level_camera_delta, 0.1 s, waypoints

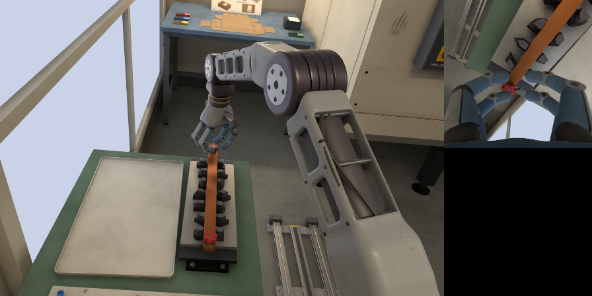R 34 596 880, 0 100 -2, -81 -1 -59, 24, tips 18 -20 131, 18 20 130, -18 20 130, -18 -19 130. Base. Camera 1518, 6 56 83, 100 -10 0

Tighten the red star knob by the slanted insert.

R500510534501474501501t500500500i500501500m500500501r500499501 B500500500
